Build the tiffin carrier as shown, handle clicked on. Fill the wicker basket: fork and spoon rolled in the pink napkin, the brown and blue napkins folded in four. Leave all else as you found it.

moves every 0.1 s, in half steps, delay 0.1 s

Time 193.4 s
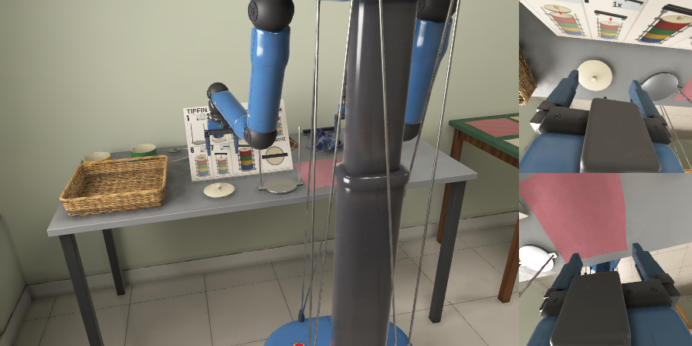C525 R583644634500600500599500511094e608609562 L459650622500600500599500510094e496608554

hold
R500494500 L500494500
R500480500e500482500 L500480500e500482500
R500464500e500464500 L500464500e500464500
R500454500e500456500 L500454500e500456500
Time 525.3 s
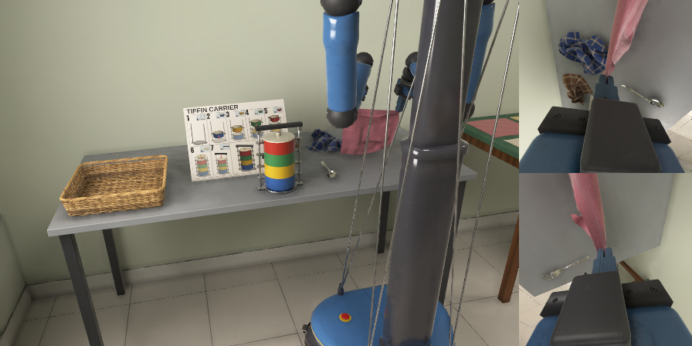C525 R645634687492593536481463591002e662606591 L590629676492592539518540410002e563604584

R458448478512500501500 L467462483508500503500
R468462481508500503500 L475472488506500503500
R477474488504500502500 L485480493504500500500
R488486495 L492490497502500500500
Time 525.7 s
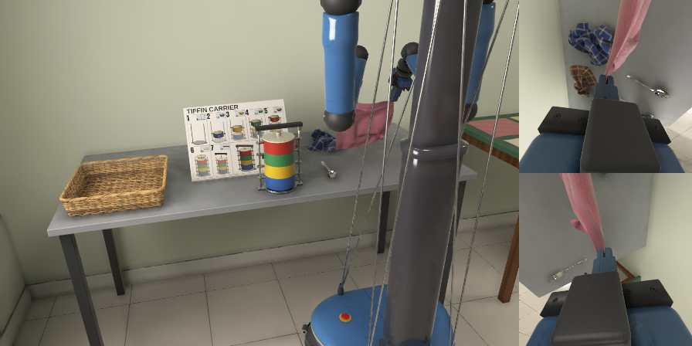C525 R635620682491589545482454587002e663606589 L581620671491589545517546413002e561605579

hold
hold
hold
R500500500502500500500
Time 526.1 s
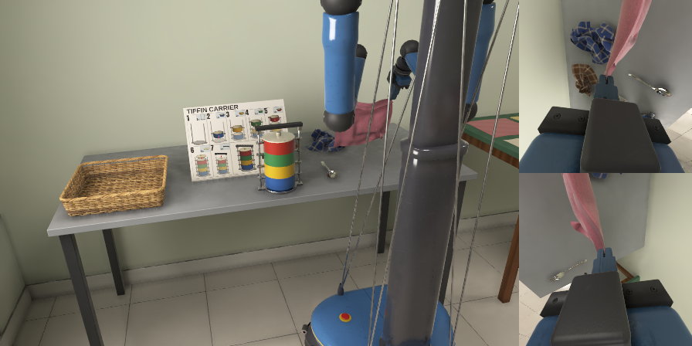C525 R634619681490588546483453587002e663606589 L580618671491588546517547413002e560605579

hold
hold
hold
hold
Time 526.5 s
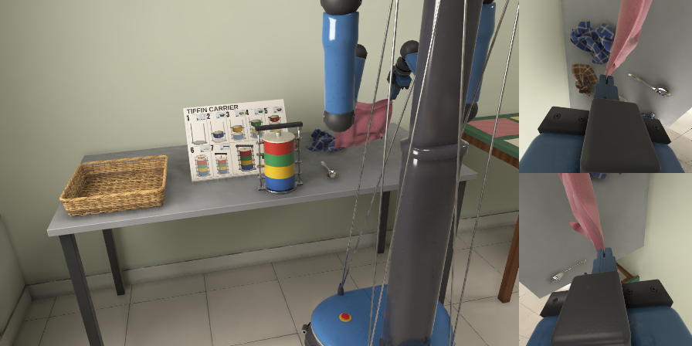C525 R634619681490588546483453586002e663606589 L580618671491588546517547413002e560605579

hold
hold
hold
hold
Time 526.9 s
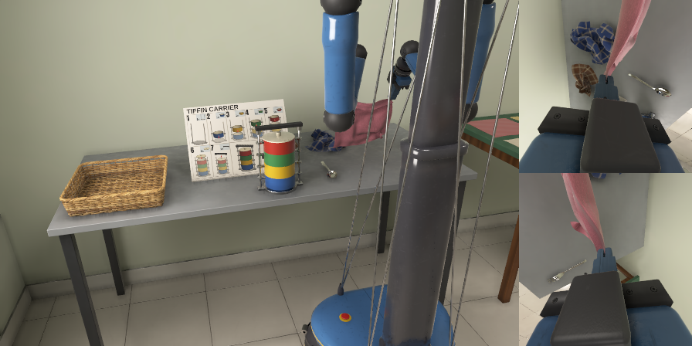C525 R634619681490588546483453586002e663606589 L580618671491588546517547413002e560605579

hold
hold
hold
hold
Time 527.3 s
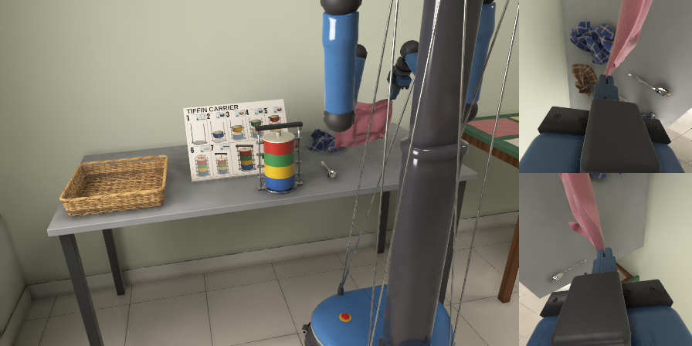C525 R634619681490588546483453586002e663606589 L580618671491588546517547413002e560605579

hold
hold
hold
hold
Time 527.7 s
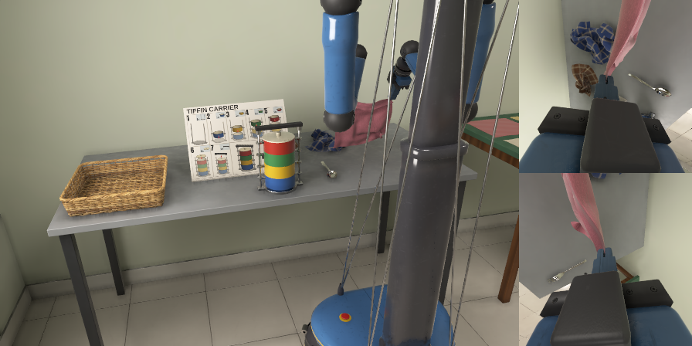C525 R634619681490588546483453586002e663606589 L580618671491588546517547413002e560605579

hold
hold
hold
R499498514 L495498514
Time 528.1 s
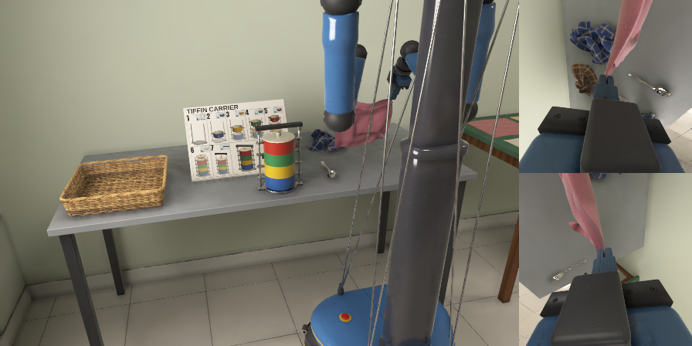C525 R634619681490588546483453586002e663606589 L580618671491588546517547413002e560605579

R499498532 L489498529
R496500548498500500500 L486500545
R489504555496500500500 L487504555498500500500
R487514551494500499500 L489514553496500500500
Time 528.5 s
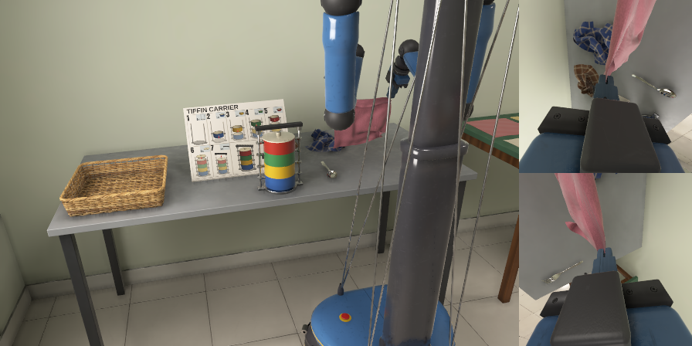C525 R633618687490588546483453587002e661606595 L578618676491588546517547413002e561605583

R492524541494500499500 L492524541494500499500
R496534520494500497500 L496532520494500497500
R500540498494500497500 L500540498494500497500
R504546474490500497500 L504546472490500497500
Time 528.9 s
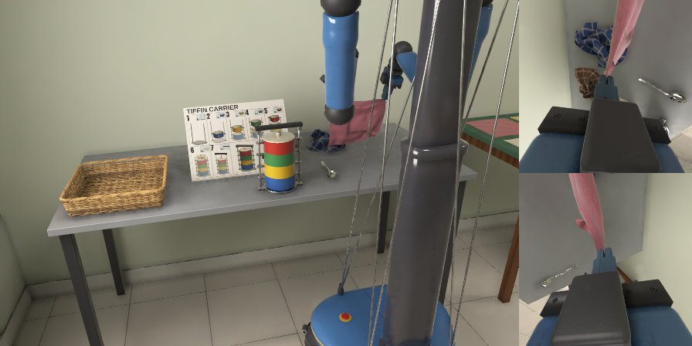C525 R631624697491591541482458589002e659605603 L577624686491591542518543411002e562603590

R510552455488500497500 L508552455488500497500
R511554445488500499500 L511556447486500497500
R511558441486500499500 L511558441486500499500
R513560439486500497500 L513558439486500499500
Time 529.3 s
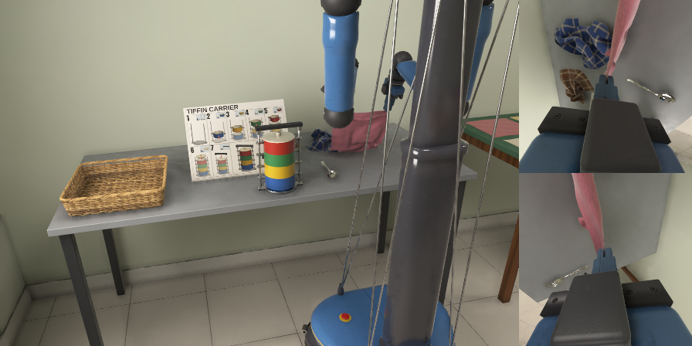C525 R633635688493594534481465592002e661606597 L578635677493594534519535408002e561605584

R514560437486500497500 L514560437486500497500
R512560437486500497500 L512560437486500497500
R511560439486500497500 L512560437486500497500
R512560437486500497500 L513562439486500497500
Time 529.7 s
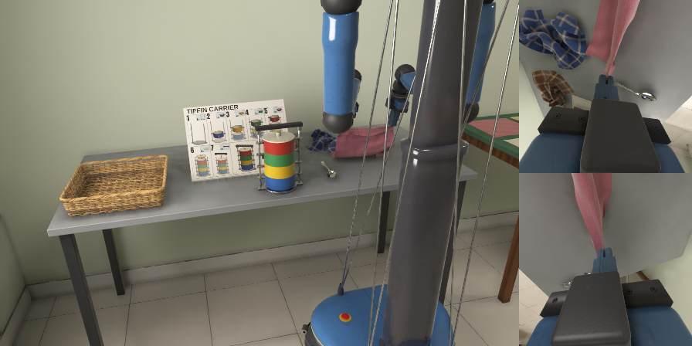C525 R636648675495597524481476595002e664606586 L581648664495597524519525405002e559606575

R512560437486500497500 L513560439486500497500
R513560439486500499500 L511560439486500497500
R513558441486500499500 L511558439486500497500
R513558441486500497500 L513558441486500497500
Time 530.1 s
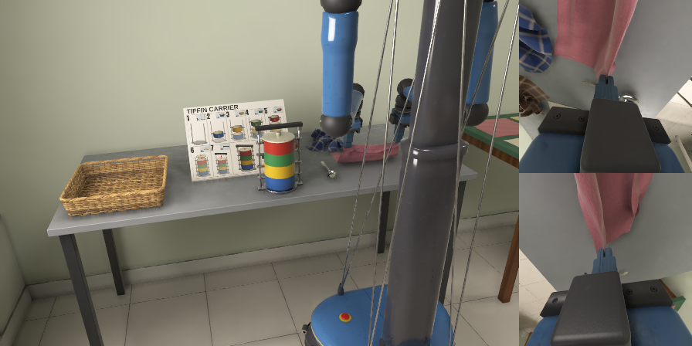C525 R638662661497599514480486597002e667605578 L584662650497599514520514403002e556606568

R511556443486500497500 L511556443486500497500
R511550447488500497500 L511550447488500497500
R510544453490500497500 L510544453490500497500
R507536461494500499500 L507536461492500497500
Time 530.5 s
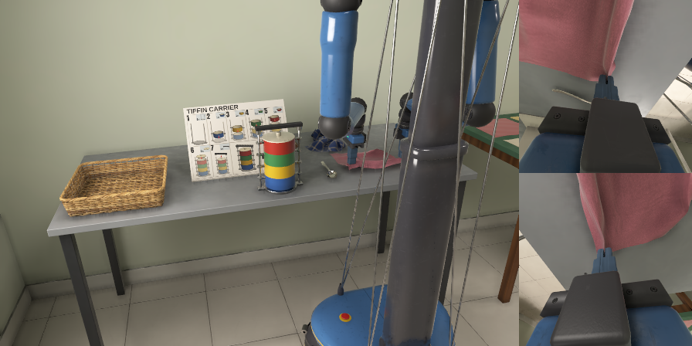C525 R641674649499600504480496598002e670603573 L586674638499600504520505402002e554606563

R505528466496500500500 L507528466494500497500
R504520474 L504520474
R506516480498500500500 L504512482
L501506492
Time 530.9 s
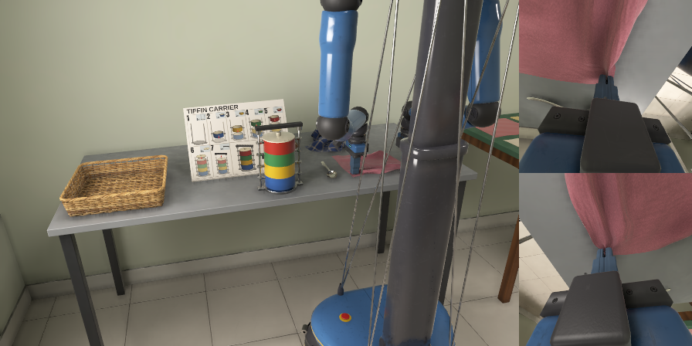C525 R642680642500600501480499598003e671602569 L588680631500600500520500402002e552605560

hold
R502506498
R502506498498500500490
hold
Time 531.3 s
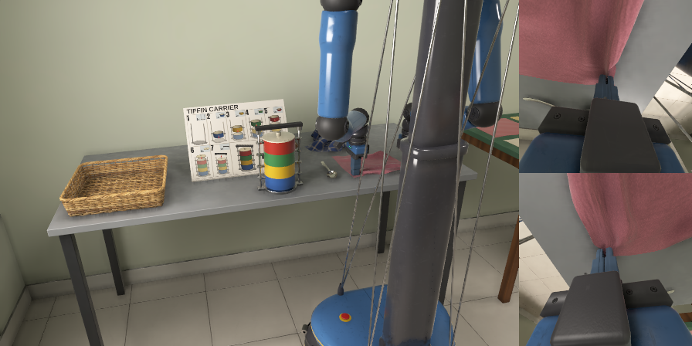C525 R642681640499600501480499598005e672602568 L588681629500600501520500402002e552605560

R502504498500500498513 L500504498500500502516
R502504496 L501504494
R503506490498500498530 L501504492498500500532
R503506488 L501502490
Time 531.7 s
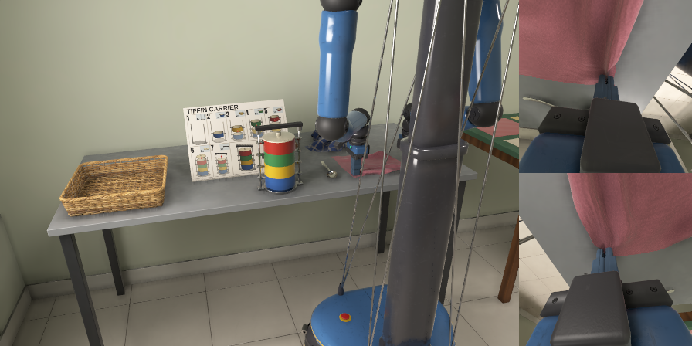C525 R642681640499600501480499598004e672602568 L588681628499600501520501402009e551605560

R503504486 L503498490500500500500
R501496492 L503494490
R501492494 L503490494
R500478500 L500480500
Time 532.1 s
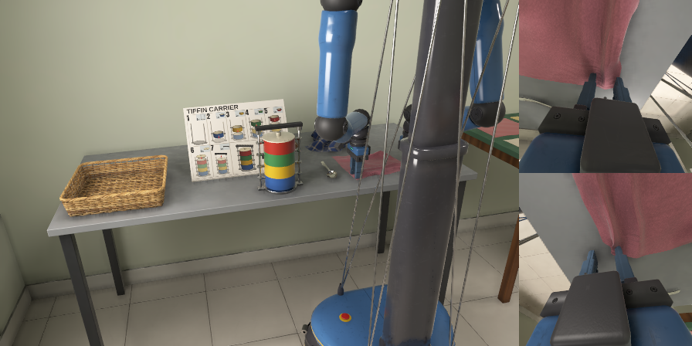C525 R643681637500600500480500598034e673602566 L588681626500600500520500402034e550605558

R502466504500500500510 L498468504500500500488
R505458508500504500500 L493458509500496500500
R511456511500510500500 L489456513500490500500
R519470512500520500500 L485470513500478500500
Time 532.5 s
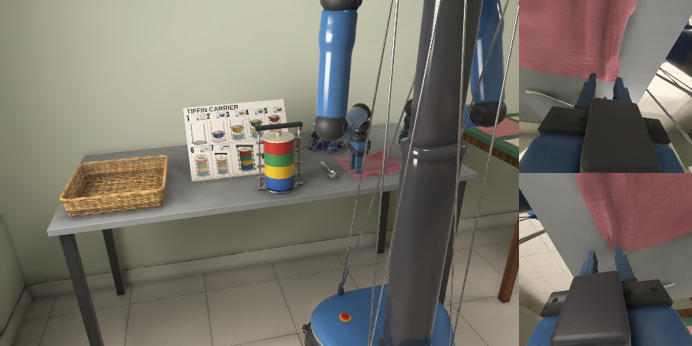C525 R643676638500600500481500598034e673601565 L588676627500600500520500402034e550605557

R523488510500528500500 L483486511500470500500
R527498508500532500500 L483496509500466500500
R529502511500534500500 L481498510500464500500
R531504511500534500500 L479500510500464500500
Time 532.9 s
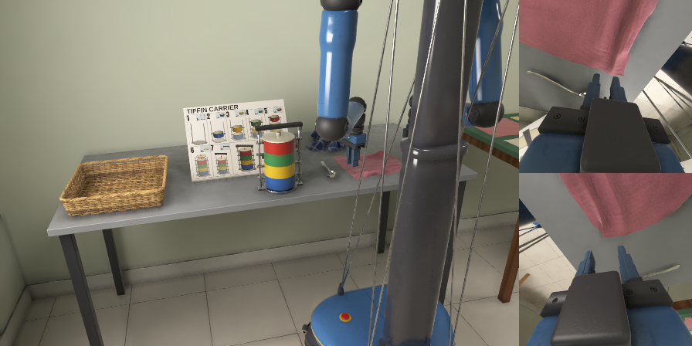C525 R648671640500600500501500600044e670601564 L584670630500600500540500409022e551605557

R531504511500534500500 L479500512500466500500
R531504511500534500500 L479502512500466502500
R531504511500534498500 L479502510500464502500
R531502509500534498500 L479500510500464500500
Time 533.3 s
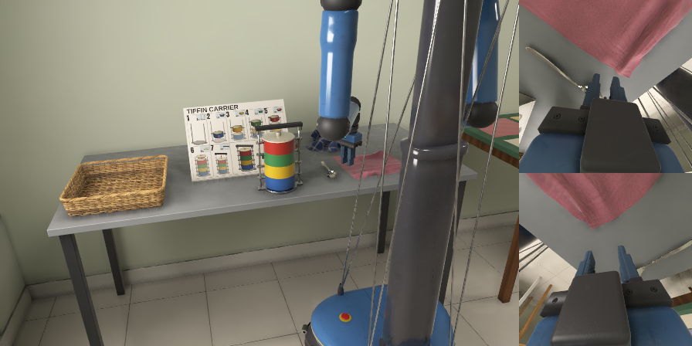C525 R655672643499600500526500596044e666601564 L580671632500600500563500423022e552605557

R531502509500534500500 L479500512500466500500
R531502511500534500500 L479500512500466500500
R531504511500534500500 L479500510502464500500
R531504511500534500500 L481500510502464500500
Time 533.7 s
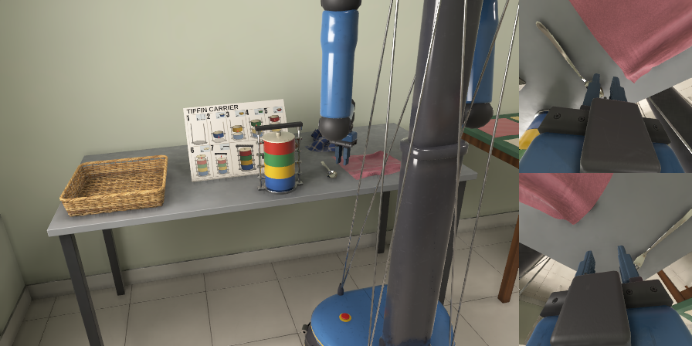C525 R662672645499600500551500586044e662602566 L575671634500600500582500442022e554605558

R531502511500534498500 L481502512500466500500
R531502509500534498500 L479500512500466500500
R531504509498534500500 L479500510500466500500
R531504511500534500500 L479500510500466500500
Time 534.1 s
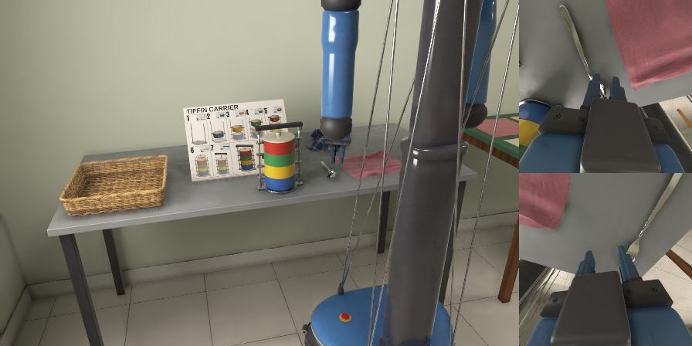C525 R669673647500600500571500570044e659603568 L571671637500600500594500466022e555605559

R531502511500534500500 L479502510500464502500
R529502509500532500500 L479502510500464502500
R529502511500532498500 L481504508500466500500
R527504508500534498500 L483508507500470500500
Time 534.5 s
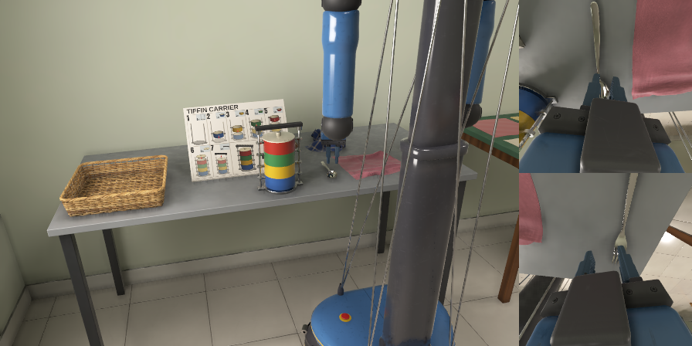C525 R676674649499600500587501550044e657604572 L566671639500600500600500493022e555605560

R526506506500532500500 L486514505500474500500
R520512502500522500500 L492520499
R514518497500510500500 L496526496500496500500
R509516493 L499524494
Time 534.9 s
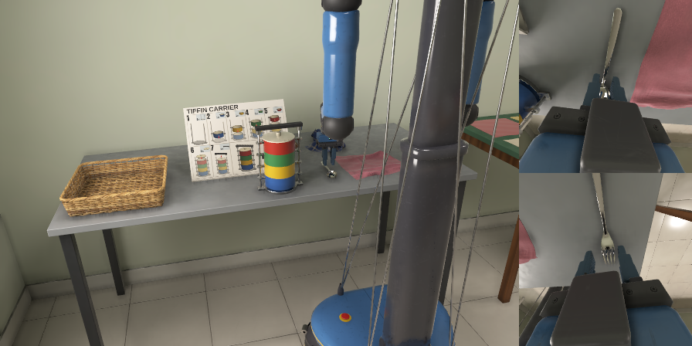C525 R681676651499600500596500529044e657604576 L563674640500600500599500511022e556605561

R503512492 L501516494
R500508496 L502508496
R500502498
hold
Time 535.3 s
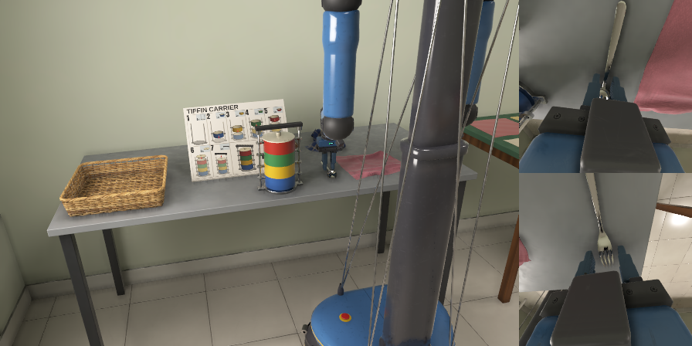C525 R682679649499600500596501528044e656604575 L563678639500600500599500511022e556605561

hold
R500508500500500500496 L498506500
R500514500500500500490 L498514500502500500494
R500514500 L498514500
R500510500 L500510498
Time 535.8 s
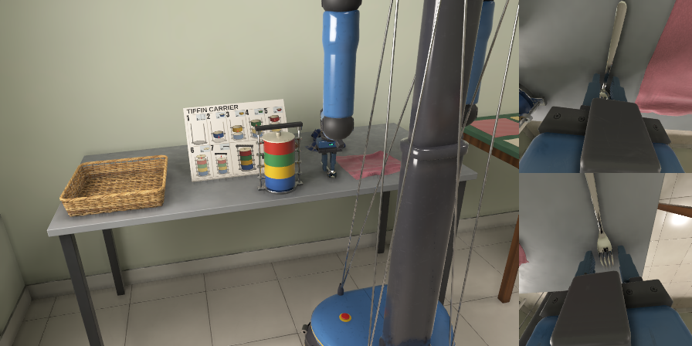C525 R682680649499600500596500528044e656604576 L563680639500600500599500511022e556605561

L500506500
hold
hold
R500500500500500500466 L500498500498500500484
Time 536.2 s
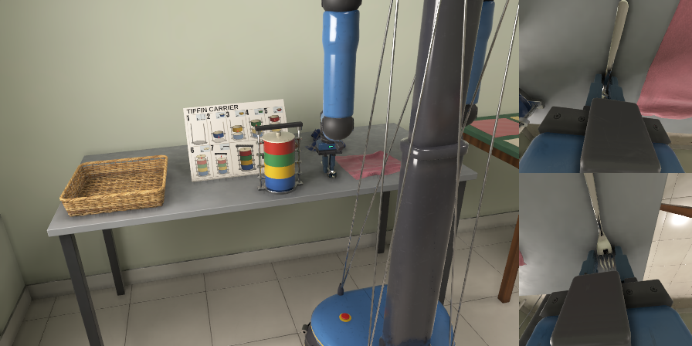C525 R682682649499600500596500528034e657604576 L563681639500600501599500511016e556605561

hold
L500500500500500500500
hold
hold
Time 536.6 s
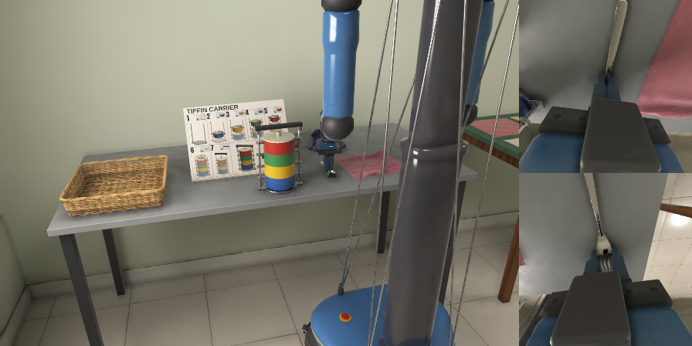C525 R682682649499600500596500528024e657604576 L563681639500600500599500511006e556605562

hold
R500490504 L500482500
R499480510 L502464500
R497476516500498500500 L510456503500506500500
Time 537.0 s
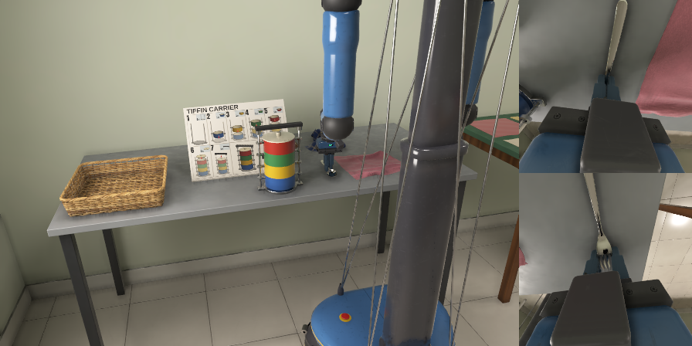C525 R682680650500600500596500528024e657604576 L563679639500600500599500511006e556605561

R496476518500496500500 L519460508500512500500
R497482514500490500500 L523472510500522500500
R499490510500484500500 L523486510500530500500
R499494508500480500500 L527496510500532500500
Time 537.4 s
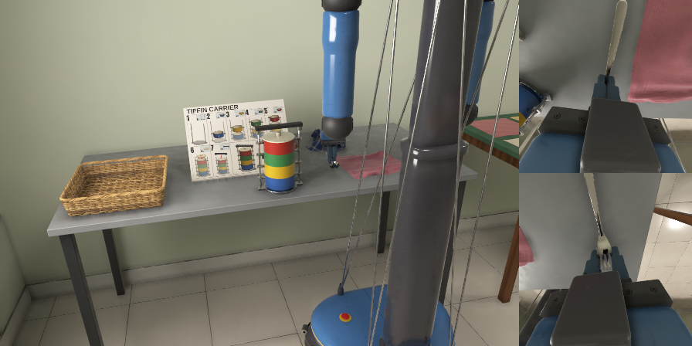C525 R682676653500600500595500532024e658605578 L566672641500600500600500502006e556605562

R499496508500480500500 L531498513500534500500
R497496508500482500500 L533498513500534500500
R497496508500482500500 L533498513500534500500
R497496508500480500500 L531500513500534500500
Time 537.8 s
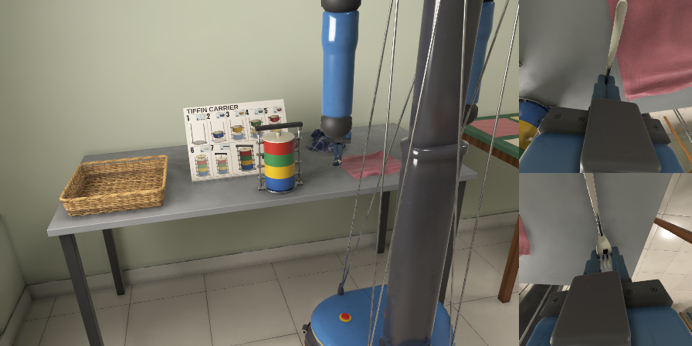C525 R681675655500600500588500547024e658605579 L574671644499600500596501473006e556606565

R499496508500480500500 L533498513500534498500
R499496508500482500500 L533498513500534498500
R497496510500482500500 L533500513498534500500
R497496510500482500500 L533500513500534500500
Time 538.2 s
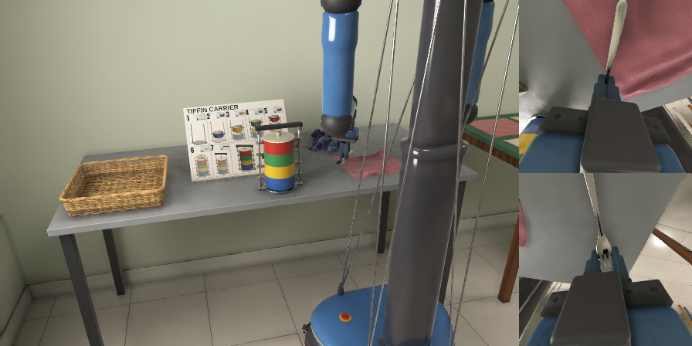C525 R681674656500600500581500558024e659605581 L580671646500600501588500452006e557606569

R499498508500482502500 L533498513500534500500
R499498508500480502500 L533498513500534500500
R497496510502480500500 L533498513500534500500
R497496510502482500500 L531498513500534500500
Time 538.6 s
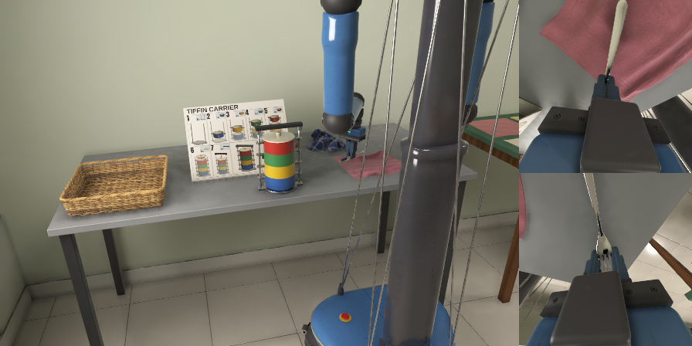C525 R681674659499600500571501571024e660605583 L588671649499600500570500428006e559606575

R497496510500482500500 L533498513500534500500
R499496508500480500500 L533500513500532500500
R499496508500480500500 L533500513500534498500
R497496510500482500500 L531500513500534498500
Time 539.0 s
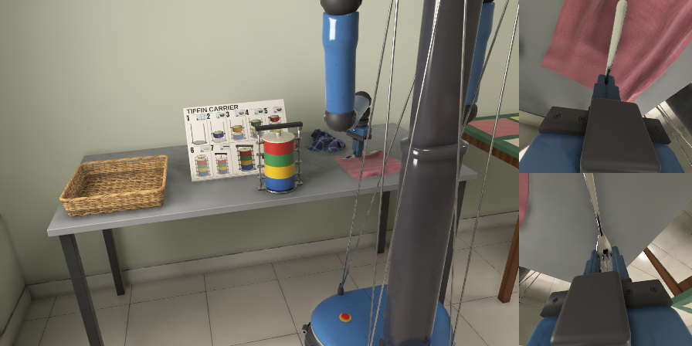C525 R680673661499600500561500579024e660605584 L594671652499600500552501415006e561605579

R497496510500482500500 L529500511500534500500
R499496508500480500500 L525504510500534500500
R499496508500480500500 L521508508500530500500
R497496510500482500500 L518512506500518500500
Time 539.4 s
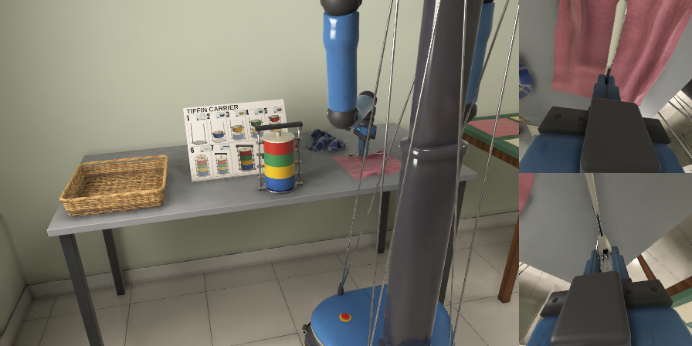C525 R680673663500600500547500588024e661606586 L601672655500600500525500403006e564604584

R497496510500482500500 L514518505
R497496508500482500500 L508522505
R497496508502482500500 L504524502500500500500
R497496508502482500500 L500524500
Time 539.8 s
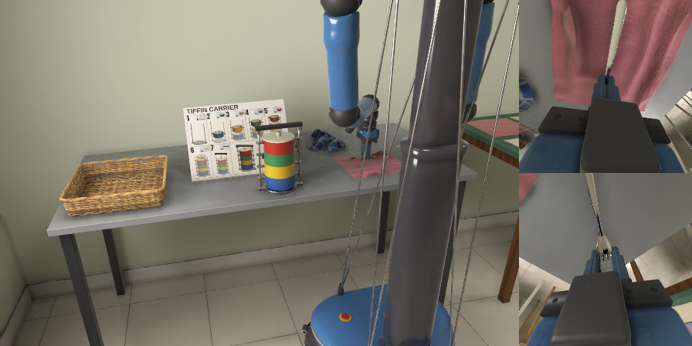C525 R679672665500600500534500594024e661606587 L604676656500600500520500402006e566604586

R499496508500486500500 L500520500
R499498506500490500500 L500514500
R500498504500492500500 L500510500
hold
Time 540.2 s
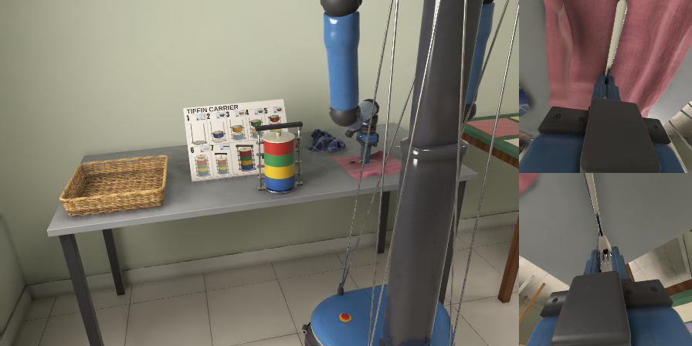C525 R679671666500600500525500597024e661606589 L604680656500600500520500402006e567604587

hold
hold
L500500500500500500512
hold
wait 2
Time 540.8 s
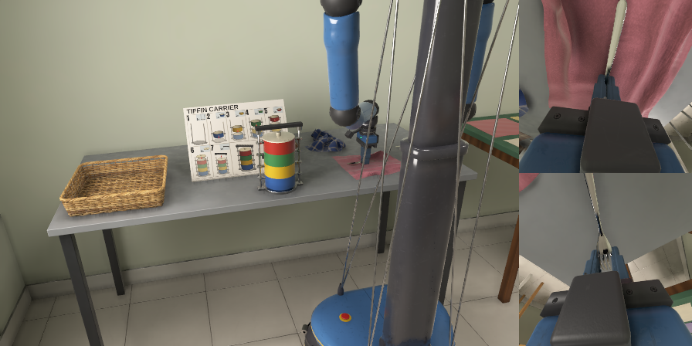C525 R679671667500600500524500597024e662606589 L604681656500600500520500402006e567604588

hold
hold
hold
hold
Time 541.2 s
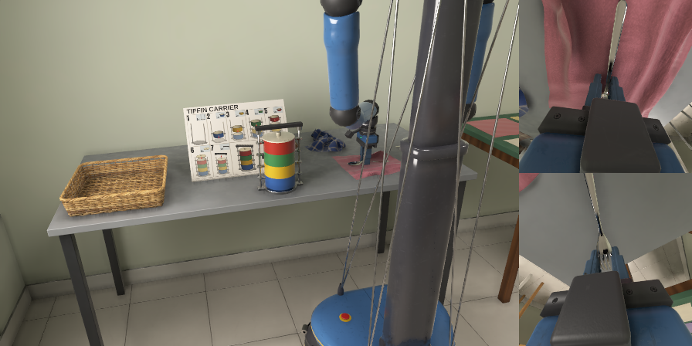C525 R679671667500600500524500597024e662606589 L604681656500600500520500402018e567604588

R494500499500496502500 L500492498
R482500498500492502500 L500480498
R468498495500484504500 L494466501500500500524
R456498494500478504500 L487452509
